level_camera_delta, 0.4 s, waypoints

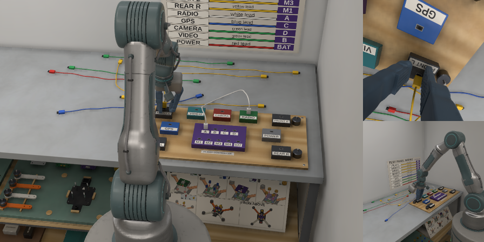R -93 1143 1403, -6 98 18, -100 -6 0, 21. Base. Camera 1964, -2 65 76, 100 3 0

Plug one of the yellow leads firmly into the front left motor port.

R497498500493501500500 B500500500
